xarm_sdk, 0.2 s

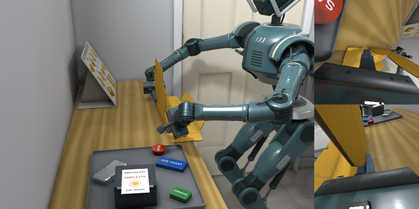R 546 -108 853, -1 94 -33, 100 1 0, 2. L 540 212 842, 14 -73 -67, 19 -64 74, 0. Base. Camera 757 1356 1425, -13 -92 -38, -99 15 -1
right.set_servo_cartesian([546.4, -108.3, 853.4, 179.3, -70.8, 91.1])
right.set_gripper_position(19)
left.set_servo_cartesian([540.0, 212.3, 842.0, 132.0, 3.1, 13.4])
left.set_gripper_position(0)
base.move(0.0, 0.0, 0.0)

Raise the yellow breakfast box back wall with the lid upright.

right.set_servo_cartesian([547.0, -109.1, 849.6, 178.8, -69.9, 91.2])
right.set_gripper_position(1)
left.set_servo_cartesian([541.5, 211.0, 843.0, 131.6, 2.8, 13.4])
base.move(0.1, 0.0, 0.0)
